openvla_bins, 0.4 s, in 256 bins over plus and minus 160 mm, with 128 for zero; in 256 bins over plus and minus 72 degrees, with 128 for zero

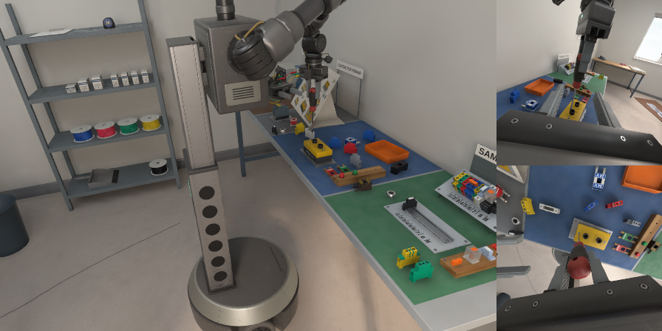R 273 -296 1397, 7 88 48, 73 28 -63, 32. L 208 -318 1495, 57 40 -71, -82 33 -47, 54. Base. Camera 698, -8 -87 -48

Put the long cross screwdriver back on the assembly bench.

128 128 127 122 55 88 1 158 149 91 128 128 128 125 128 128 128
